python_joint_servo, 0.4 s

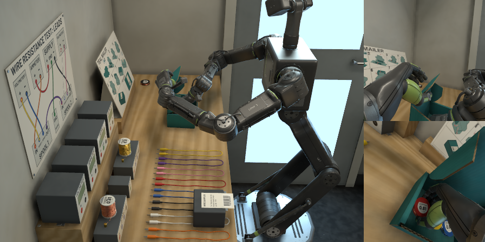R joints 62 27 -82 106 29 -86 81, 491 -60 18, -1 -1 -100, 100 -7 -1, 50, tips 15 14 124, 21 79 125, 4 78 125, -13 73 122, -27 75 110. L joints 63 24 -59 72 140 -49 -36, 530 -54 239, -35 -81 -47, -56 59 -59, 34, tips 15 -23 124, 21 -71 125, 4 -72 125, -13 -72 122, -28 -74 109. Torso joints 450. Base. Camera 449 1630 1051, 2 -85 -53, -100 -2 0
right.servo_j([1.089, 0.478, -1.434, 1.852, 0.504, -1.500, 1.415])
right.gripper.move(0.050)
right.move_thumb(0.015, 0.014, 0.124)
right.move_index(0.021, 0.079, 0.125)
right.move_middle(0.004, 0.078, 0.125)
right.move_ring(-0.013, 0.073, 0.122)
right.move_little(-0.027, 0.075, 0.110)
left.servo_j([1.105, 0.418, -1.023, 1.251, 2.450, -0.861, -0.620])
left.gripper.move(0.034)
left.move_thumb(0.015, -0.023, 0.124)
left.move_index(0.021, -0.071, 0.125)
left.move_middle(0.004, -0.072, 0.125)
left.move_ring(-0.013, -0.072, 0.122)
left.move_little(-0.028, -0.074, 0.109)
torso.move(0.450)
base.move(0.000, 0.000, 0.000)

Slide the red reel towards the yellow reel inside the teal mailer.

right.servo_j([1.093, 0.485, -1.439, 1.857, 0.507, -1.497, 1.419])
right.gripper.move(0.049)
right.move_thumb(0.015, 0.013, 0.124)
right.move_index(0.022, 0.079, 0.125)
right.move_middle(0.004, 0.079, 0.125)
left.move_thumb(0.016, -0.023, 0.124)
left.move_ring(-0.012, -0.072, 0.121)
left.move_little(-0.028, -0.075, 0.109)
